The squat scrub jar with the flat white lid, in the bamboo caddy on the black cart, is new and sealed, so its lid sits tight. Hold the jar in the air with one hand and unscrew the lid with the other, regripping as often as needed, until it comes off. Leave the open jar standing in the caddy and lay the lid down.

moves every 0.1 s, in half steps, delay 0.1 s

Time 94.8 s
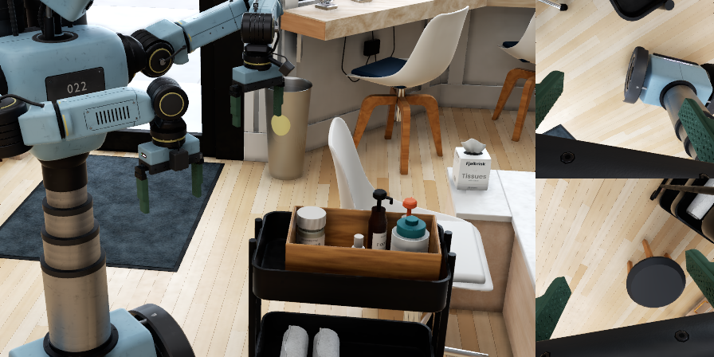C524 R456681616500600500578500562110e384634597 L497667702501600500422500438110e497616777

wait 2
L502500500500502500500
L506502501498506500500
L512502501498508500500
L516502502496512500500e499510506
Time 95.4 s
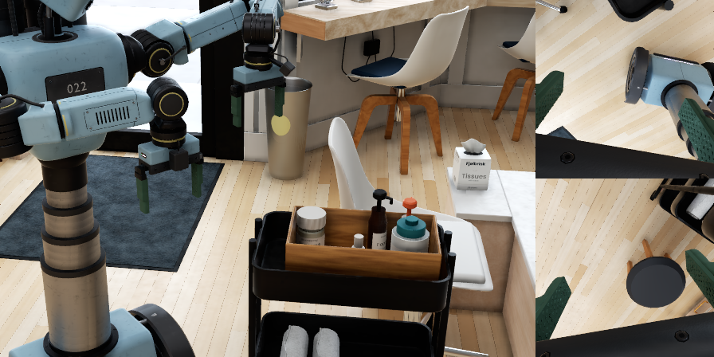C524 R456681616500600500578500562110e384634597 L498667702500600499420500440110e497617777

L520504502496516500500e499512506
L522506501494518501500e499520510
L527508503494522501500e499524512
L530510503494526501500e501526510
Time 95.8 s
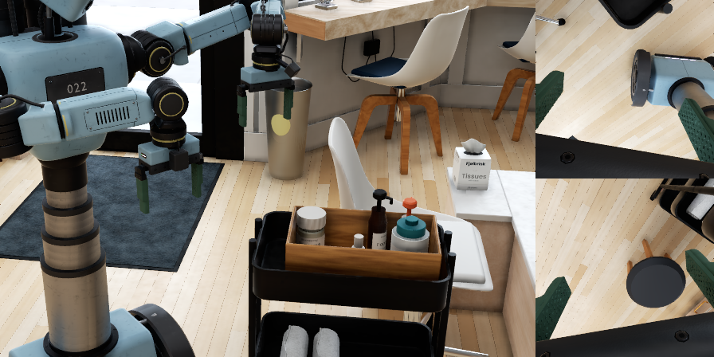C524 R456681616500600500578500562110e384634597 L502668703500600495413497450110e497620779

L530512503494530499500e501530510
L533516504492532499500e499532510
L534520502492536499500
L536522500492540499500
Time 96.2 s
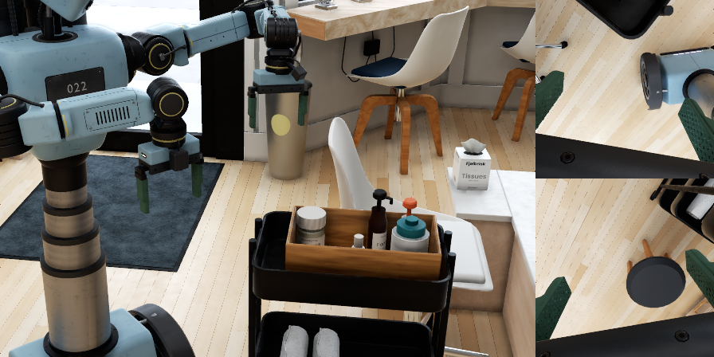C524 R456681616500600500578500562110e384634597 L509671703498600490405495469110e497627782

L536526500492544499500e504542502
L534530498492546497500e506536497
L534532494491550495500e505542491
L531536490491554495500e509548487
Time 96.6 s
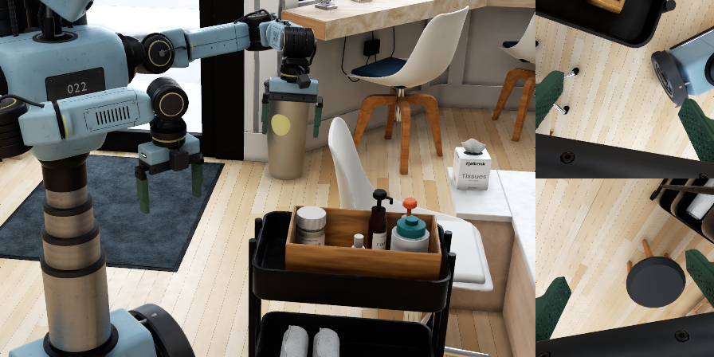C524 R456681616500600500578500562110e384634597 L517677703495599485400496506110e498636782

L531538486491556495500e510546481
L526540483493558495500e510544479
L524542479493562493500e511544473
L521542475493564491500e511540471
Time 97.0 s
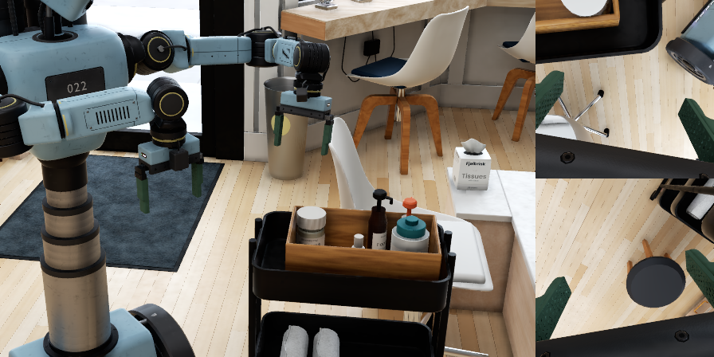C524 R456681616500600500578500562110e384633597 L524685700491598482412501547110e500646778

L519542470493566491500e511536469
L516540466493566491500e512532462
L514540462495568491500e513530456
L512536460497568490500e513526454
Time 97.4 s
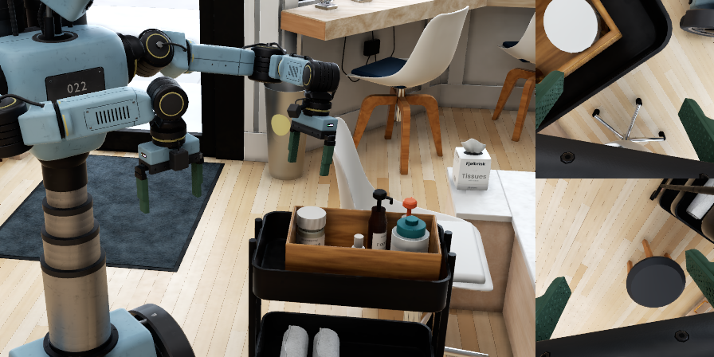C524 R456680616500600500578500562110e384634597 L528695693489598482445509583110e502655770

L509532459497568490500e513522452
L507530459497568488500e511520452
L507526457497566488500e511514452
L505522457499564490500e510508451
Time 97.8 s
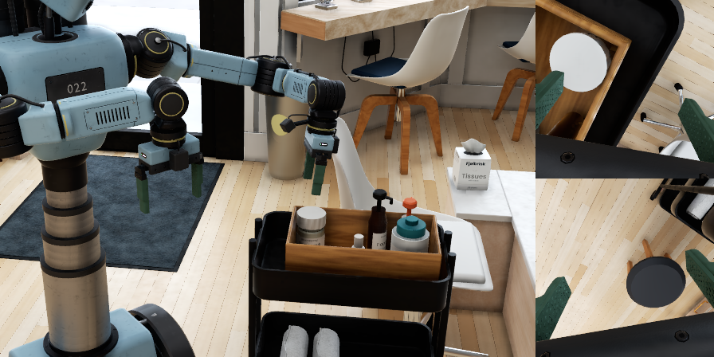C524 R456681616500600500578500562110e384634597 L530702684488598486494513599110e505660760

L505518459501562490500e509504453
L506514461501560488500e507504455
L506510463501556490500e507500457
L504508465503552490500e506496461
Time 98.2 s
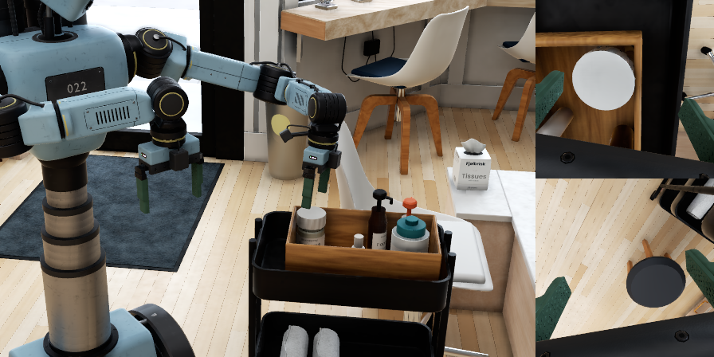C524 R456681616500600500578500562110e384634597 L531706675491599492540511591110e507661749

L505504469503548490500e506492463
L505502473503544492500
L505502475503538494500
L506500479503532494500
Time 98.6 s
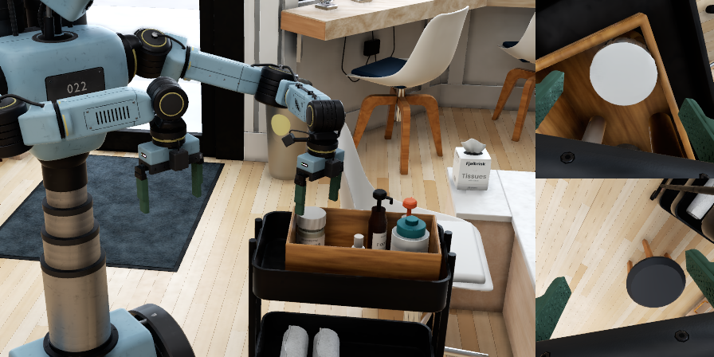C524 R456681616500600500578500562110e384634597 L533707669496600497570505572110e508660741

L504498483503528494500e502492482
L502498486504522496500e502490484
L503500490502516498500e501496488
L503500494502510498500e499498494
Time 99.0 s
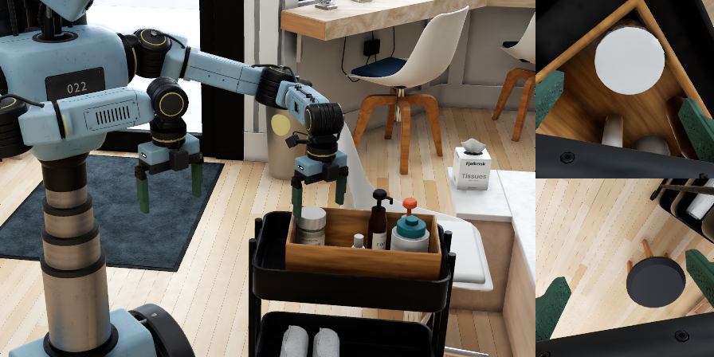C524 R456681616500600500578500562110e384634597 L533706666499600499581501558110e509659735

hold
hold
hold
L494514505500500500466
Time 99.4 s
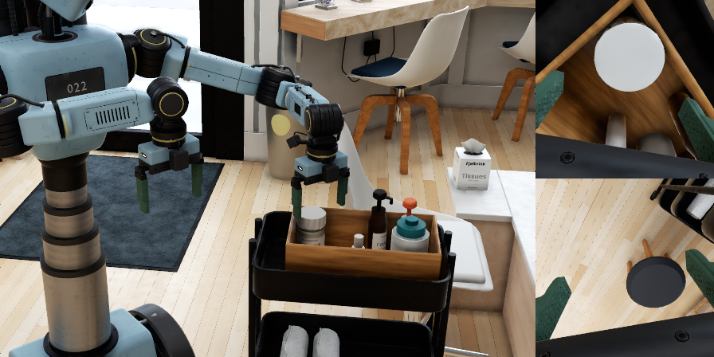C524 R456681616500600500578500562110e384634597 L534706665500600500584500554110e509659734

L489528509
L491536511
L495534507498498500500
L497526506
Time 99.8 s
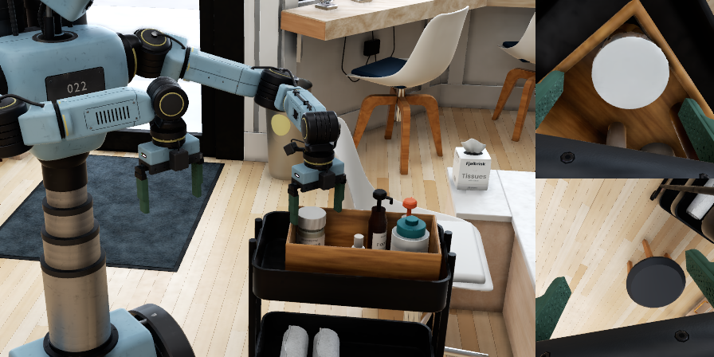C524 R456681616500600500578500562110e384634597 L532712666500600500584500554109e508661736

L495526509
L498528514
L504530520
hold
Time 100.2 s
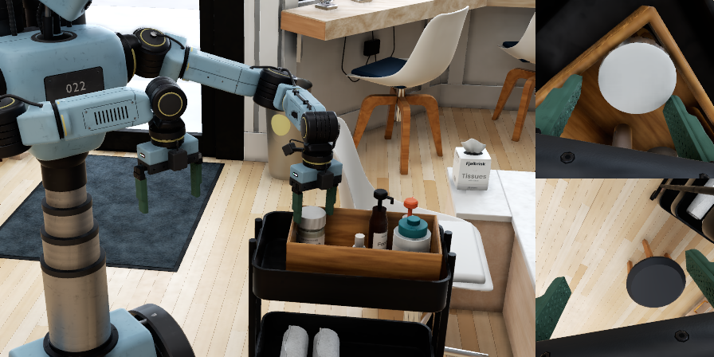C524 R455680616500600500578500562110e384634597 L531712667498600496583504555079e508661738

L503530510507500495460
L503530508507500495460
L501530508507500493460
L501530510507498493460
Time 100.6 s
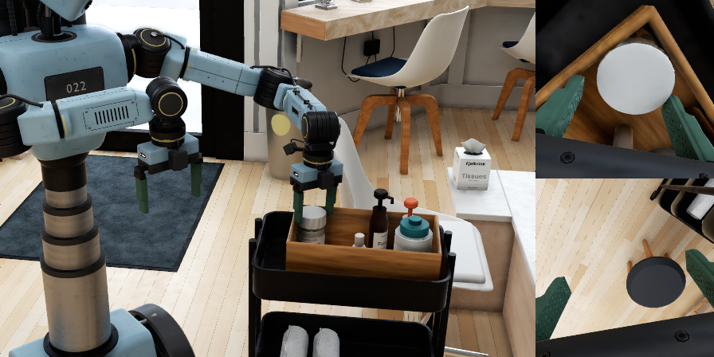C524 R456680616500600500578500562110e384634597 L531712667497600496584504553075e508661739

L501530510507496495460
hold
hold
hold
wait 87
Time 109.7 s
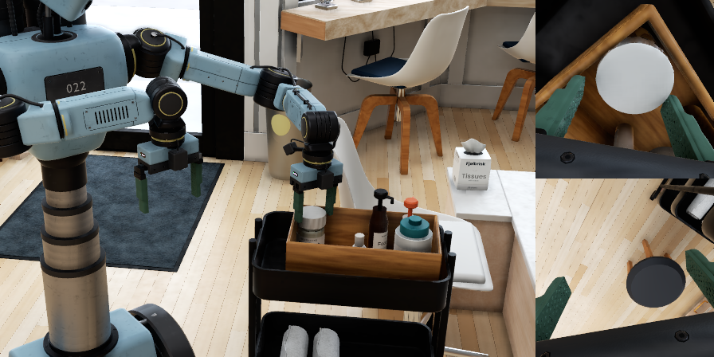C524 R456680616500600500578500562110e384634597 L531712667498600496585504553074e508661739

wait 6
L501526510507496495510
L501520510
L501510510
L494498505
L496488502
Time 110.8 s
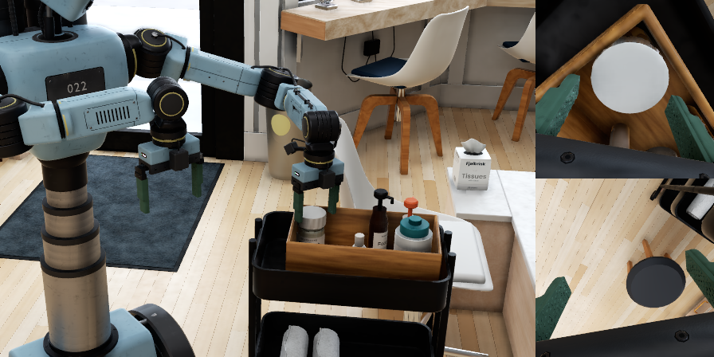C524 R456681616500600500578500562110e384634597 L532712668498600498584503554083e508661739

L504478498502496498493
L511480495502486498500
L513486492502476498500
L509494493500482500500
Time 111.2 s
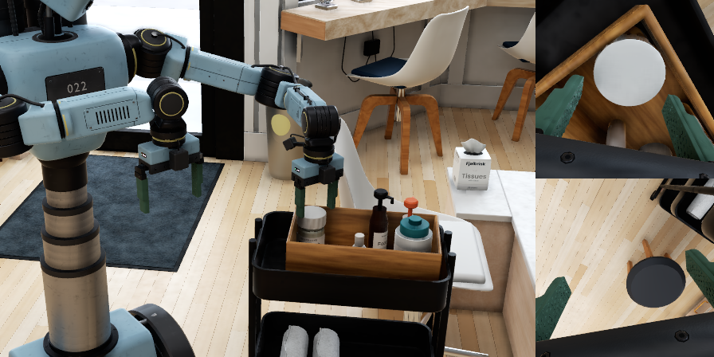C524 R456680616500600500578500562110e384633597 L532709668499600499583501556076e509660738

L504498498
hold
hold
L500510500
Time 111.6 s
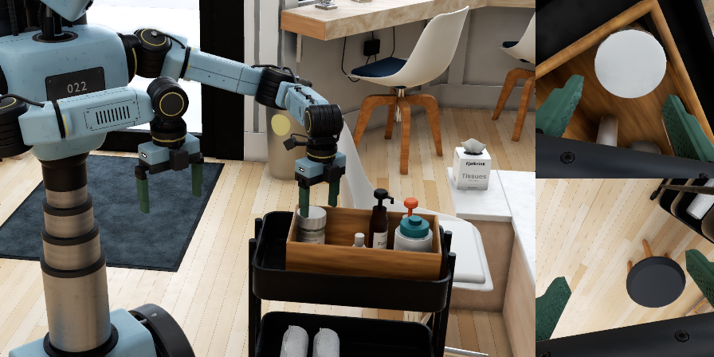C524 R456680616500600500578500562110e384633597 L533708667500600500576501565076e509660737

L498522502500500500496
L498530504
L496532504
L495526507
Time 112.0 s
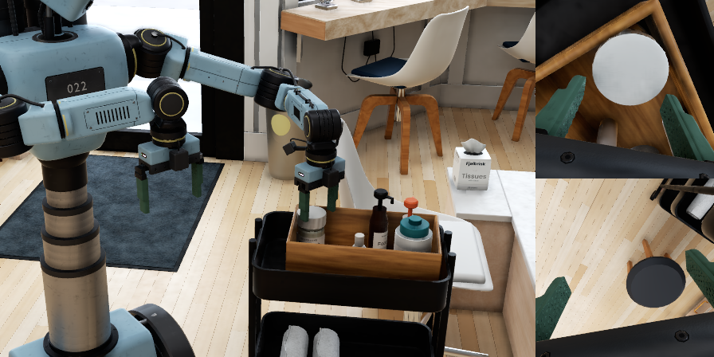C524 R456681616500600500578500562110e384634597 L533711667500600500576501565072e508661737

L493516509
L493508509
L493504507
hold
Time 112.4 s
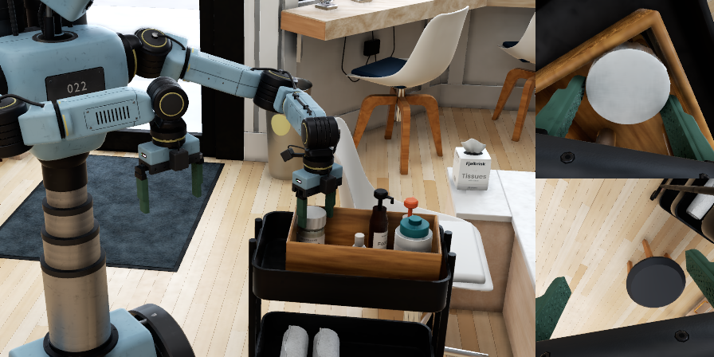C524 R456681616500600500578500562110e384634597 L532715669500600500576500565072e508662739

L498502502
L500502500500500500460
L500500500500500500460
L500500500500500500460
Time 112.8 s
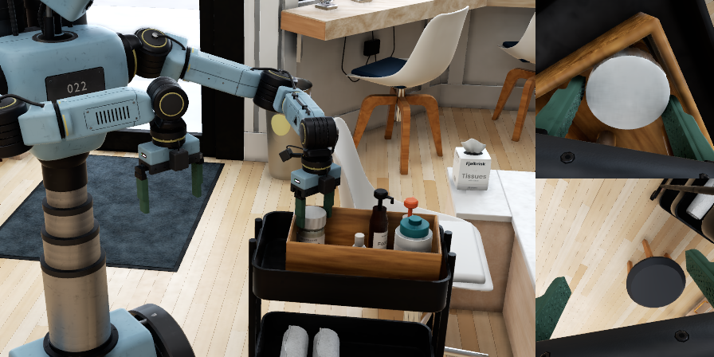C524 R456681616500600500578500562110e384634597 L531716669500600500576501565069e508663740

L500500500500500500490
L500500500500500500490
L500500500500500500490
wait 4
R501506512512510497500 L502476498
R505512524525522493500 L505450493
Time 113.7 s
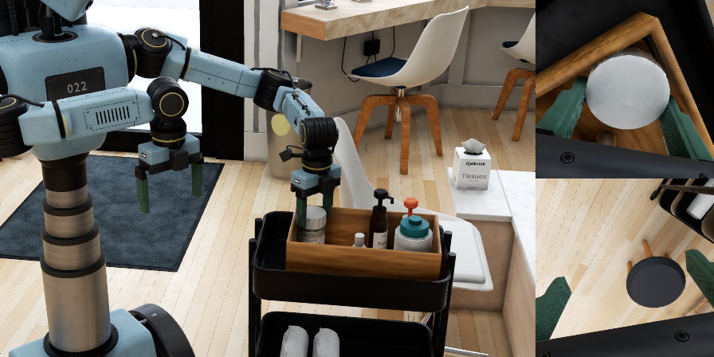C524 R456681617500600501579499562110e384634597 L531716669500600500576500565066e508663740

R506516532535530490500 L507422489500502498500
R506518538541534487500 L505404491500504500500
R508518539543538485500 L503394494500510500500
R510516539545538487500 L498396496500516500500e511448489
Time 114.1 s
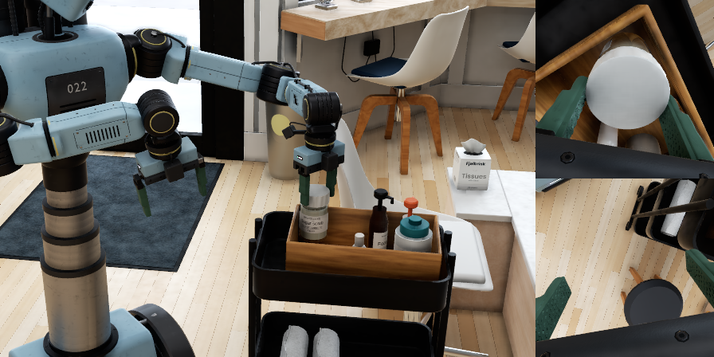C524 R458684624512596527590478539110e379641594 L533698668500600499578501563066e509658738

R510516539545536487500 L475408493500520500500e510440497
R510516539543536487500 L450426488500522500500e507448493
R510516537543538487500 L421460481500520500500e503474492
R510514535545538485500 L403490477500518500500e501486492
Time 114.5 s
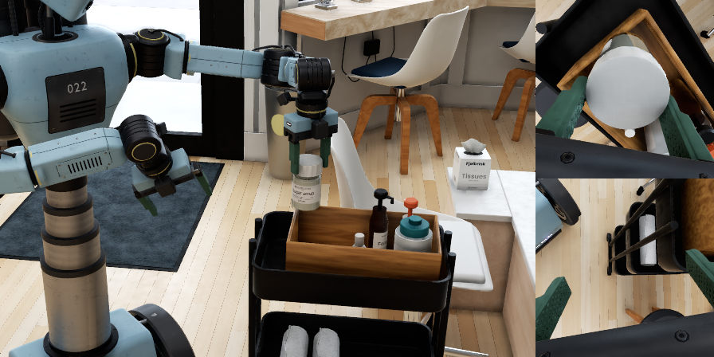C524 R460688632531581550593462502110e371654591 L525681665500600499587500550066e511647736

R510514533545536485500 L395502476500518502500e500492484
R510512533543536487500 L395502476500518502500e499498474
R512512533543538487500 L395504476500518500500
R512512531543538487500 L399504475500518500500
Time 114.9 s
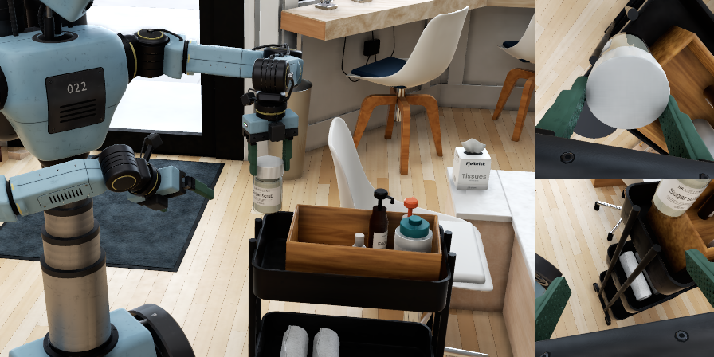C524 R462690640555557561584459463110e361668591 L502681660500600500593500538066e511645733

R511512529543536487500 L411504478500516502500e495494458
R511512527543536485500 L430502484500512502500e496484466
R511512527543538485500 L461498492500506500500e498488480
R509514525545538487500 L488498497500502500500e499494492
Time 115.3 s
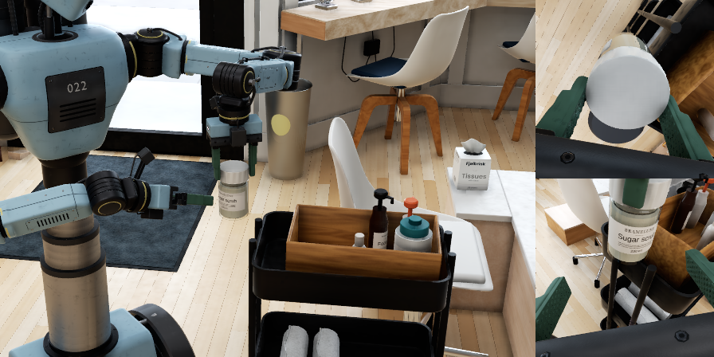C524 R465693646576531557565470430110e351682596 L485682656500600500596500528066e510644724

R509512525545538487500 L500498500
R509510525543536487500
R507508523537530488500
R506510515529526491500
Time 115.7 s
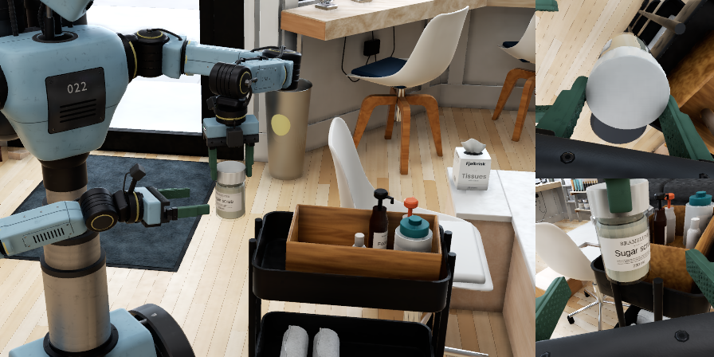C524 R467695651591507540541492409110e345698609 L484682656500600500596500527066e510644724

R503506506515516494500
hold
hold
hold
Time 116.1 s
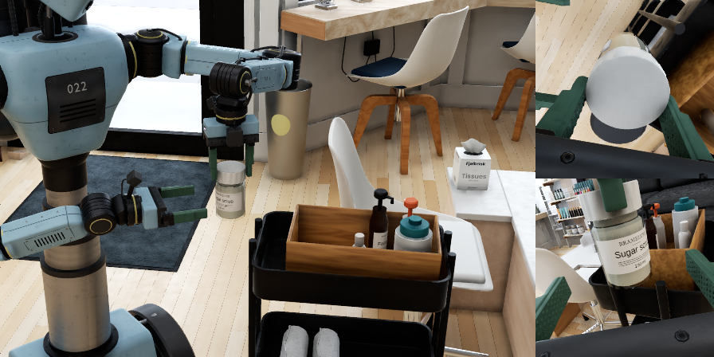C524 R467696652595500531531500405110e342709623 L484682656500600500596500527066e510644724

R525502511500500500480
R555500520
R576500528
R584500529
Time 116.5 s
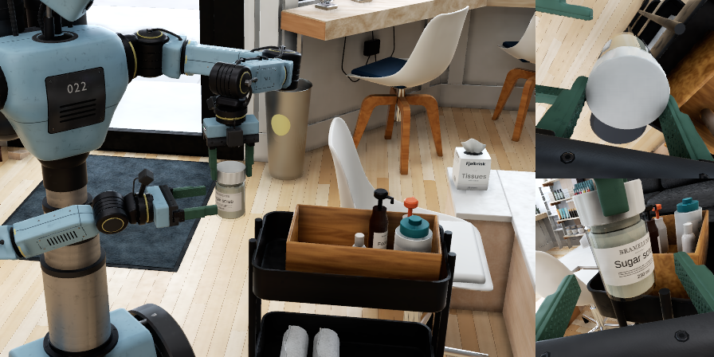C524 R475696655595500531531500405090e348710626 L484683656500600500596500527066e510644724

R578498527
R563498521
R534500512
hold
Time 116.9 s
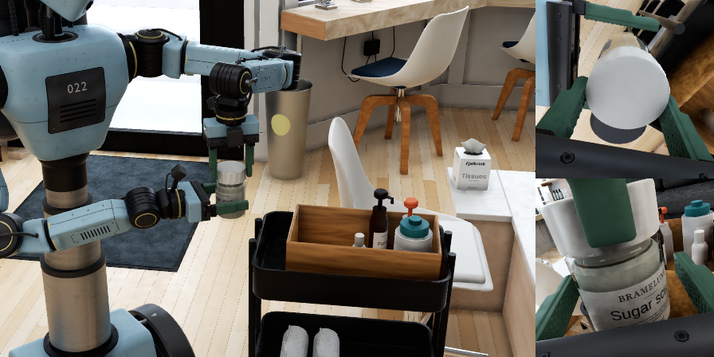C524 R490696661595500532532500405090e364708631 L484683656500600500596500527066e510644724

hold
R500500500500500500460
R500500500500500500460
R500500500500500500460
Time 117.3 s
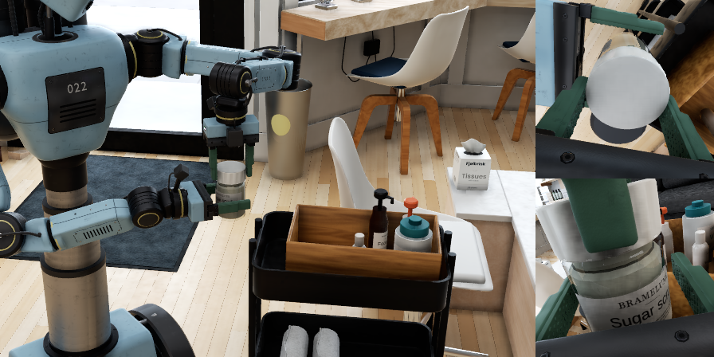C524 R491696661595500532532500405078e365708632 L484683656500600500596500527066e510644724

R500500500500500500460
R500500500500500500490
R500500500500500500490
R500500500500500500490
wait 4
L500500500500500500510
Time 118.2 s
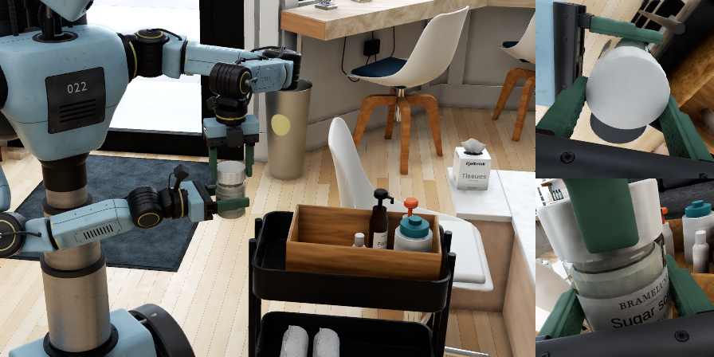C524 R491696661595500532532500405066e365708632 L484683656500600500596500527066e510644724

hold
R500496500
hold
L498500504
L495502511
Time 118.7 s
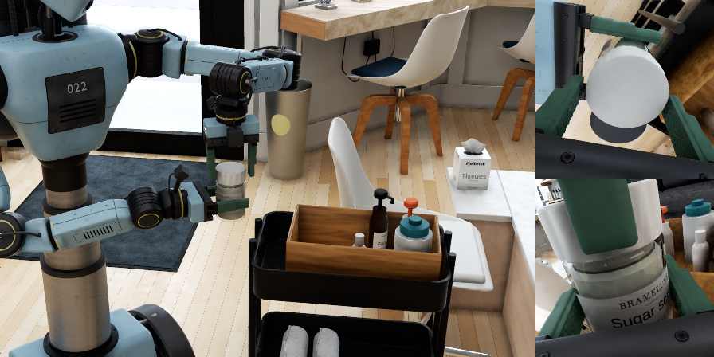C524 R491697661595500532532500405066e365708631 L484682656500600500596500527076e510644724

L495502513
hold
L500500502
L500500500500500500460
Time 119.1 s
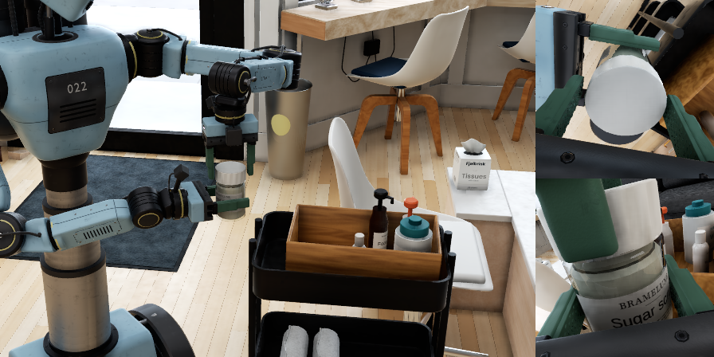C524 R491696661595500532532500405066e365708631 L484683658500600500596500527076e510644725

L500500500500500500460
L500500500500500500460
L500500500500500500490
L500500500500496500490
L500500500500474500490
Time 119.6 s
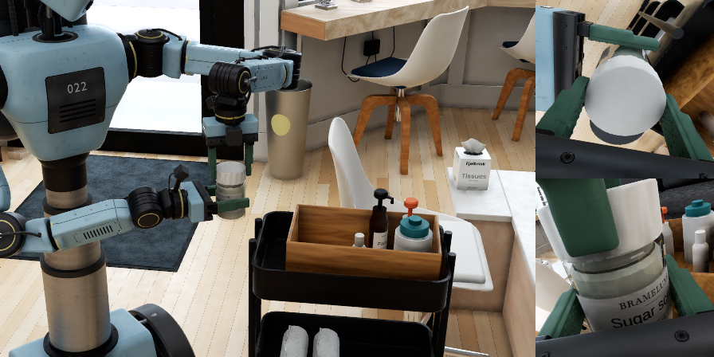C524 R491696661595500532532500405066e365708631 L484683658500600500596500527066e510644725

L500500500500446500500
L500500500500418500500
R500498500500504500500 L500500500500400498500
L500500500500392498500
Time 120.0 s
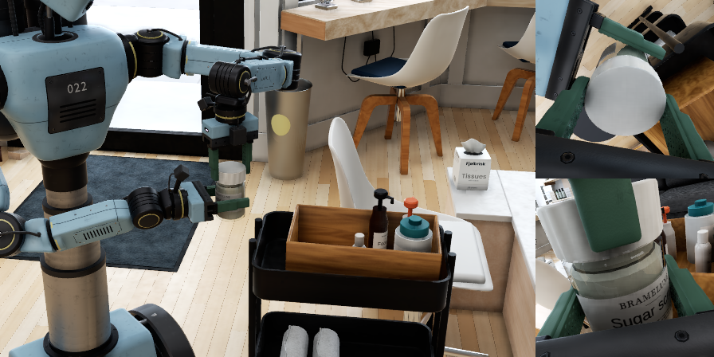C524 R490696661594500533533500406066e365707629 L484683658500600500581500559066e510644725

L500500500500392498500e500492498
L500500498500394498500
L500500498498396498500
R500500500 L500500498498396498500
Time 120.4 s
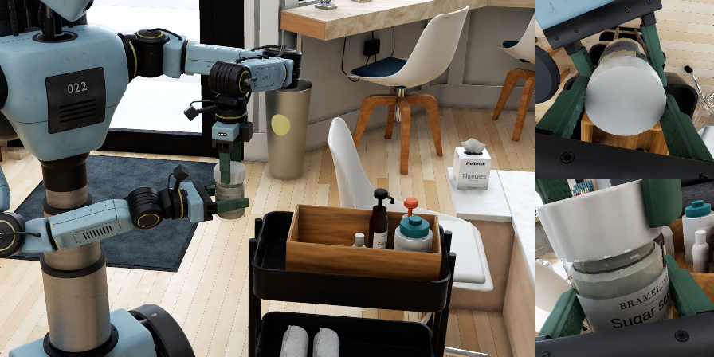C524 R490696661595499532532500405066e365708631 L484682658500600500514500599066e510643725

L500500500500394498500
L500500498500394498500
L500500498500394498500e500496498
L500500498500394498500
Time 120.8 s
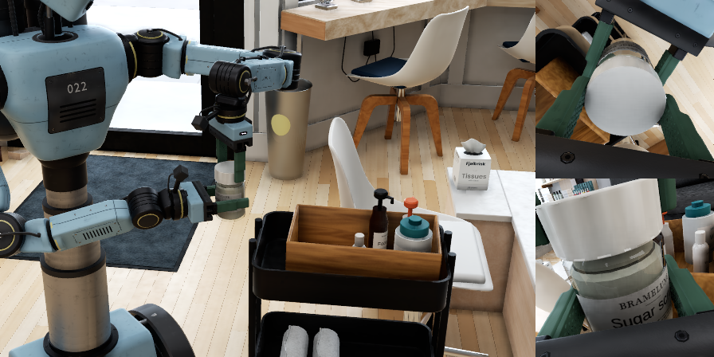C524 R490696661595499532532500405066e365707631 L484682658499600500440499580066e510644725

L502498500500394496500
L502500500500394496500
R500500502 L502500498500394498500e500496498
L502500498500394498500
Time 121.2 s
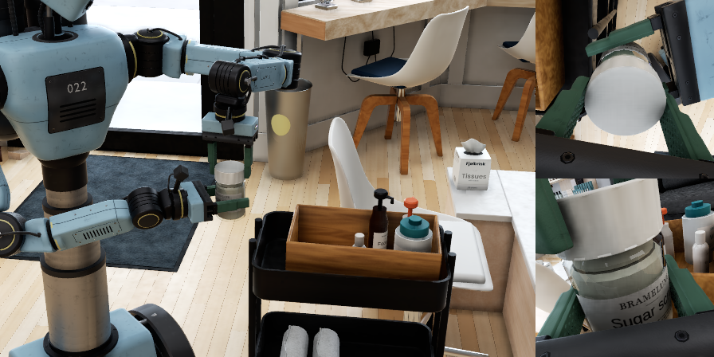C524 R491696661595499531531501405066e365707631 L484682658499600500401499513066e510644725

L502498500500394496500
L502498500500394496500
L502500500500394498500e500496500
L502500500502394498500
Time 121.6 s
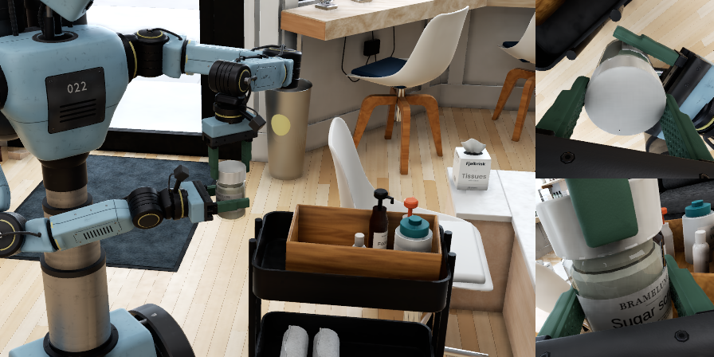C524 R491696661595499532532501405066e365707631 L483682658499600500421499438066e510643725

L502500500502394498500
L502500500502394498500
L502498500502394498500
L502498500502394498500e500494496
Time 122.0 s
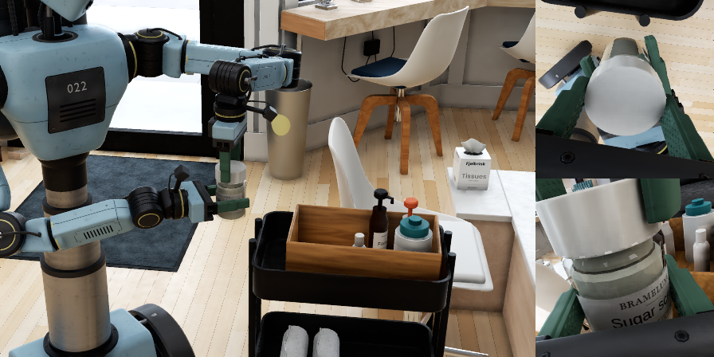C524 R491696661595500532532501405066e365707631 L484682658499600500489500401066e511643725

L502500500502398498500
L502500500500412498500
L502498500500432498500
L500492500500462500500
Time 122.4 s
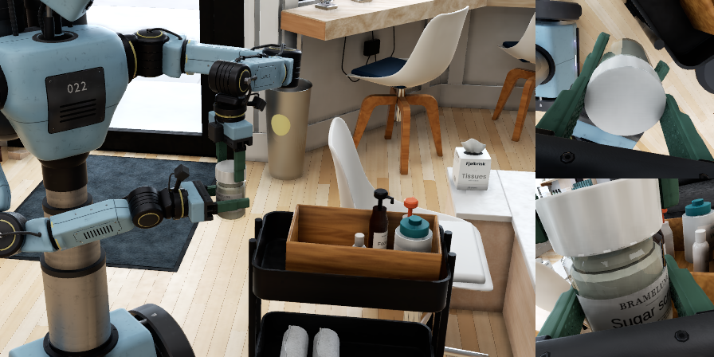C524 R491696661595500532532500405066e365708632 L484682658500600500559500419066e511643725

L500486500500486500500
L500488500
hold
hold
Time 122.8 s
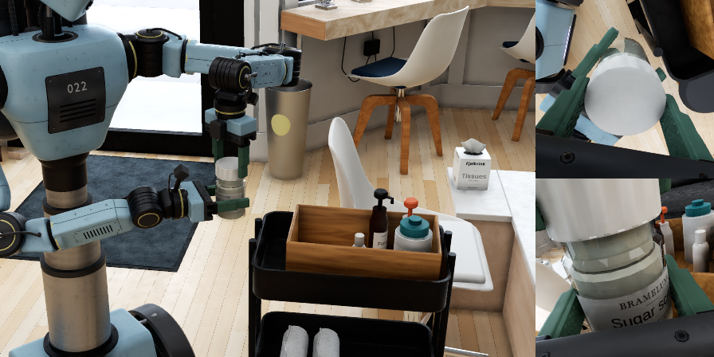C524 R491696661595500532532500405066e365708632 L484680658500600500572500431066e510642725

hold
L500486500e500486498
L500472500e502472500
L500460500e500460502
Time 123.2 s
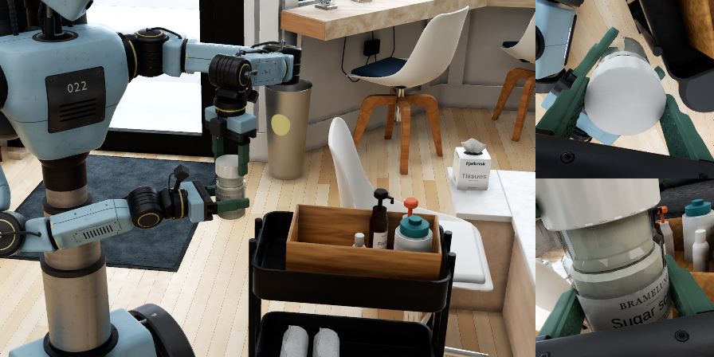C524 R491696661595500532532500405066e365707631 L484678658500600500572500430066e511641725

L508456501500504500500e498452502
L544468499500524500500e500462514
L582488499500546500500
L599512499500556500500
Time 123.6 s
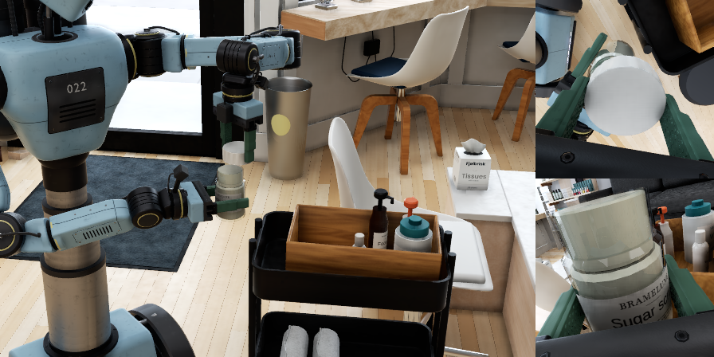C524 R490696661595500532532500405066e365708631 L488671658500600500566500425066e511632726

L599534499500556500500
L588556498500552500500
L581572501500546498500
L577580501500544498500
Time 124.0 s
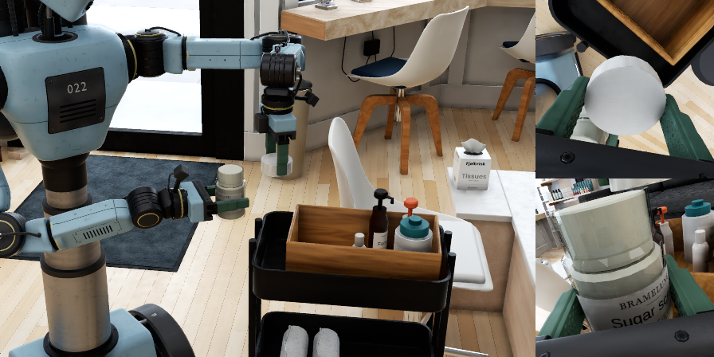C524 R490696661595500531531500405066e365708632 L510679657499600500527500404066e511636730

L574578500500544500500
L570582498500546500500
L560586497500542500500
L540592499500526498500
